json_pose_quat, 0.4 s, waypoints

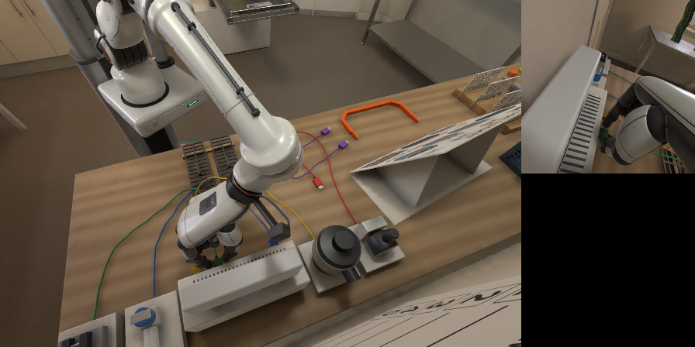R 717 -206 74, 20 -12 -97, -58 -81 -2, 7, tips 15 48 175, 22 87 179, 9 64 89, -14 61 79, -31 59 72. Base. Camera 878 -240 604, -39 41 -82, 72 69 0
{"arm": {"position": [0.717, -0.206, 0.074], "rotation": [0.028, 0.945, -0.305, 0.115], "gripper": 0.007, "thumb": [0.015, 0.048, 0.175], "index": [0.022, 0.087, 0.179], "middle": [0.009, 0.064, 0.089], "ring": [-0.014, 0.061, 0.079], "little": [-0.031, 0.059, 0.072]}, "base": [0.000, 0.000, 0.000]}

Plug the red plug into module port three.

{"arm": {"position": [0.705, -0.151, 0.099], "rotation": [0.028, 0.950, -0.288, 0.113], "gripper": 0.022, "thumb": [0.020, 0.036, 0.177], "index": [0.021, 0.097, 0.179], "middle": [0.009, 0.063, 0.096], "ring": [-0.014, 0.058, 0.086], "little": [-0.030, 0.056, 0.079]}}
